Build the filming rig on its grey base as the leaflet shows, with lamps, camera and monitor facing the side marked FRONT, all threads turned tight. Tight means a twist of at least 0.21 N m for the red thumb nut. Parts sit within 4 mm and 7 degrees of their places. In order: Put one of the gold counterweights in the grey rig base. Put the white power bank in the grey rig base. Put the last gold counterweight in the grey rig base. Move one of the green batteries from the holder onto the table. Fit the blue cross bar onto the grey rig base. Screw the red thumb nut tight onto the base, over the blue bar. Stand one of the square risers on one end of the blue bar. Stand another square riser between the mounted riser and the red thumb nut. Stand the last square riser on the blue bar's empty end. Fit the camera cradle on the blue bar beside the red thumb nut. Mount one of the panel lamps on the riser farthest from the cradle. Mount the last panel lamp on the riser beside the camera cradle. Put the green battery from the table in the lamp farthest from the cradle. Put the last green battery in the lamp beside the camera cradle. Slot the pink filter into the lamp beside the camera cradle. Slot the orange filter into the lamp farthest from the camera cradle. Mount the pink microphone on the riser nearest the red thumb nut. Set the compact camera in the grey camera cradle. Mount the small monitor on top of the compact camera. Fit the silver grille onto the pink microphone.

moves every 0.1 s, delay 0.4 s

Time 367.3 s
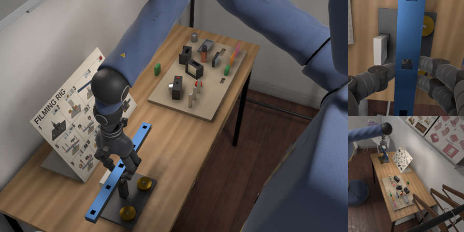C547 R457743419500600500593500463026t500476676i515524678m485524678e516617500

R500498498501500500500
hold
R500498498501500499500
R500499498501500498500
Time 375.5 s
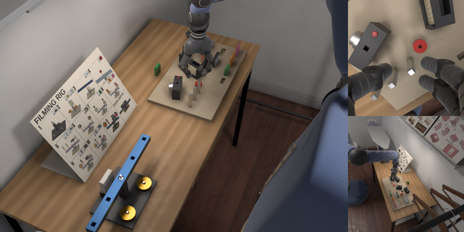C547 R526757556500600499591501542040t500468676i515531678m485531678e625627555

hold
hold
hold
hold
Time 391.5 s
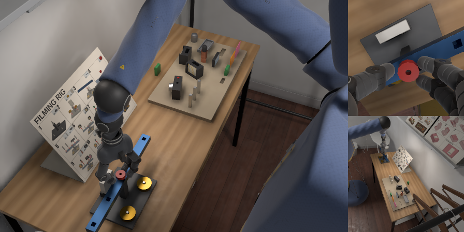C547 R458749421500600500566499575032t500472677i515526678m485527678e516602490

R501498499500451500500
R501499499499450500500e501484486
R501499499499450500500
R501499499500454500500
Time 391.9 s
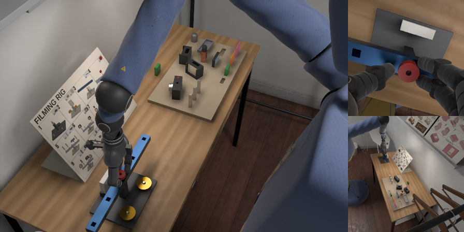C547 R458749421500600500488500599032t500472677i515526678m485527678e516594484

R501499499500471500500
hold
hold
Rt500505500i500496500m500496500
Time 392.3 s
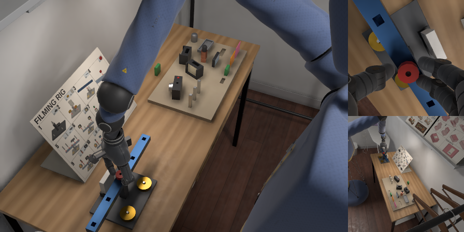C547 R459749421500600500427500568032t500472677i515526678m485527678e516587477

Rt500506500i500495500m500490500
Rt500506500i500495500
Rt500506500i500495500m500501500
Rt500501499i500495500m500502499
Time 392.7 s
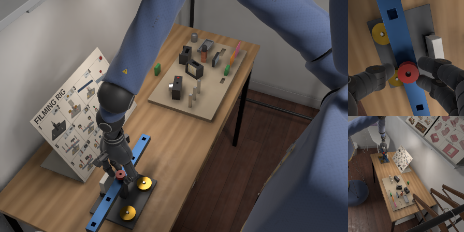C547 R458749421500600500425500566031t500473677i515526678m485526678e516586476

Rt500504498i500498499m500495498
Rt500509496i500493497m500488497
Rt500515495i500490496m500484496
Rm500486496
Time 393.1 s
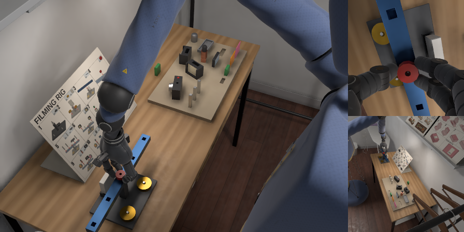C547 R459749421500600500425500566022t500478677i515521678m485524678e516586476

Rt500514495
hold
Ri500490497
hold
R500499498500503500500
R500499498500520500500
R500499498500539500500t500515494i500489496m500485495e499514514
R499499498500548500500t500517493i500488495m500484494
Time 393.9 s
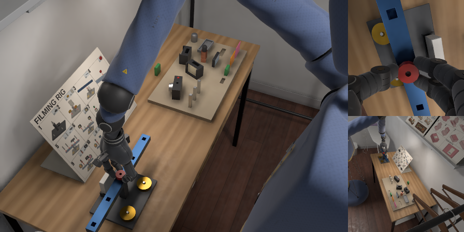C547 R459749421500600500425500566019t500479676i515520678m485522678e516586476

R499499498501550500500t500519492i500486495m500483494
R499499498501550500500
R500499498500549500500e500519516
R500498498500549500500
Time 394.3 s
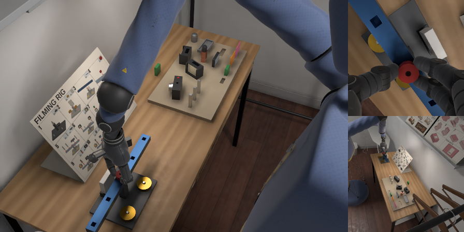C547 R458749421500600500465500594019t500479676i515520678m485522678e516591481

R500498498500549500500
R500498498501549500500
R500498498501549500500e499518512
R500498498500549500500
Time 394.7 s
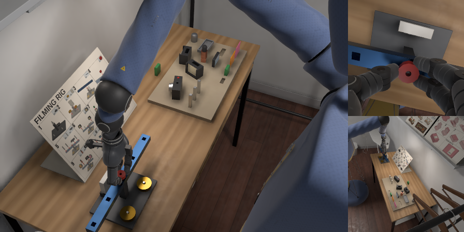C547 R458749421500600500548500588018t500480676i515520678m485521678e516599488

R501498498500549500500e500518512
R501498498500549500500
R501498498500549500500
R501498498501549500500e499519509
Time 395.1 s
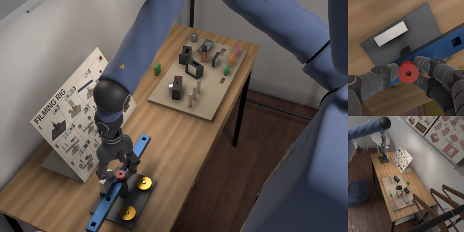C547 R457749422500600500592500540018t500480676i515520678m485521678e516607495

R501498497501549500500
R501498497500549500500e500516508
R501498497500548500500
R501498497500547500500
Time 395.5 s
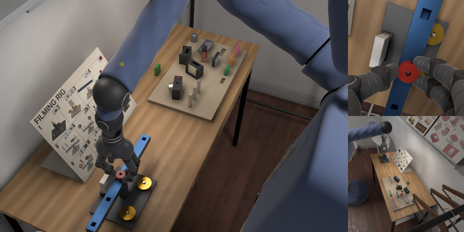C547 R458749422500600500594500467018t500480676i515520678m485521678e516615499

R501498497500547500500e501516507
R500498497500547500500
R500498496500547500500
R500498496500547500500e499515504
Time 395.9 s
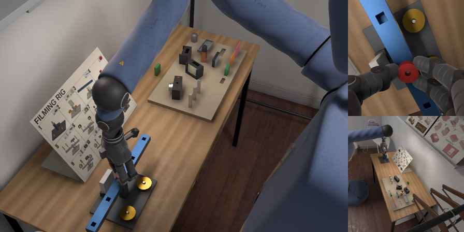C547 R458749423500600500547500412018t500479676i515519678m485520678e517622503

R500498497500547500500e500513504
R500498496500547500500
R500497496500546500500
R500498496500546500500e500513504
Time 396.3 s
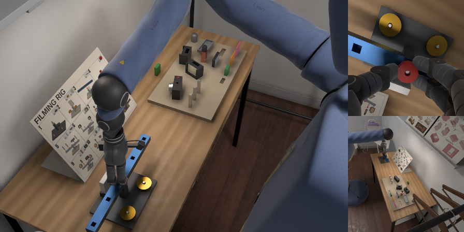C547 R459749422500600500477500403018t500479676i515519678m485520678e517628505

R499498496500547501500e500512503
R499497496500547501500e500514503
R499497496500544500500m500486495e500513503
R499498497500527500500
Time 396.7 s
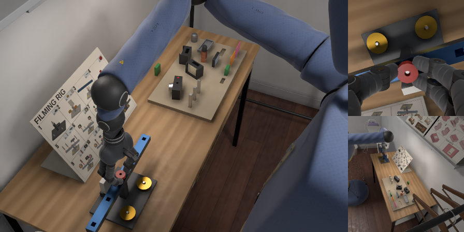C547 R459750422501600500419500442018t500479676i515519678m485520678e517634507

hold
hold
hold
R500499499500500500500
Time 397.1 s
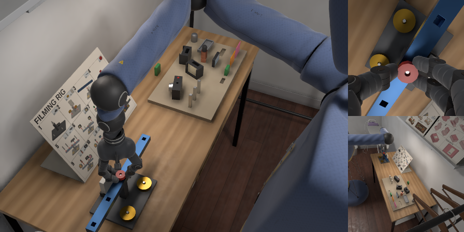C547 R459750422500600500400500498018t500479676i515519678m485520678e517639508

hold
hold
hold
Rt500512496i500492497m500491497
Rt500502500i500499500m500498500
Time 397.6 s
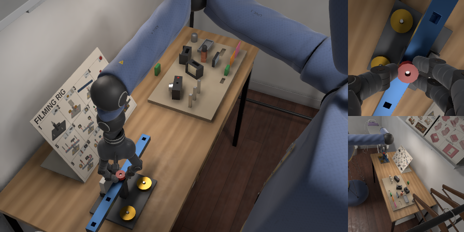C547 R459750422500600500400500498018t500479676i515519678m485520678e517639508

Rt500499500i500501500m500501500
Rt500498500i500502500m500502500
Rt500497499i500503499m500503499
Rt500495500i500506500m500506500
Rt500495500i500506500m500506500
Rt500497500m500503500
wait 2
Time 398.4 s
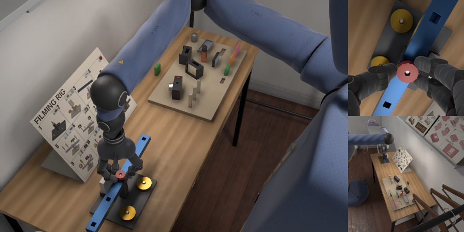C547 R459750422500600500400500498026t500474677i515523678m485524678e517639508

R500499498500493500500
R500498498500475500500
R499497498500460500500
R499498499500455500500e500487497
R500499499500454500500
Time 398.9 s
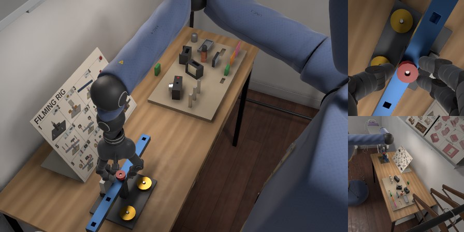C547 R459750422500600500400500497033t500472677i515527678m485527678e517639508

R500499499500453500500
R499499500500453500500e501488498
R499499500500454500500
R500499499500453500500e500487496
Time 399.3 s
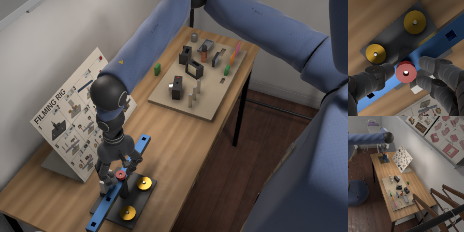C547 R459749422500600500419500441033t500472677i515527678m485527678e517633507

R500499499500453500500
R499498498500453500500e500486495
R499499498500453500500
R499499498500454500500
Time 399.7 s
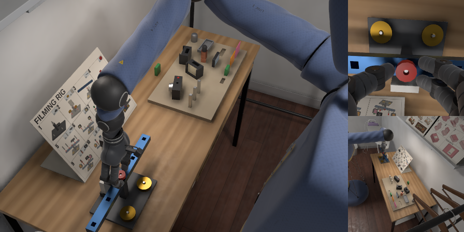C547 R458749422500600500478500403033t500472677i515527678m485527678e517627505

R500499499500454500500e500486494
R500498498500452500500
R500499498500451500500e499484491
R500499498500451500500
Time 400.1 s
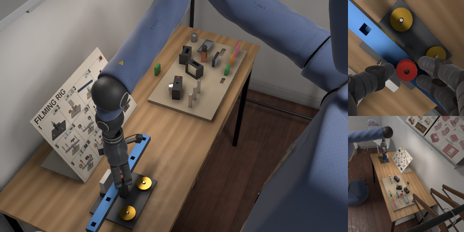C547 R458749422500600500548500412033t500472677i515527678m485527678e516621502

R500499497500451500500
R500499497499451500500e500485491
R501499498500451500500
R501498498500451500500
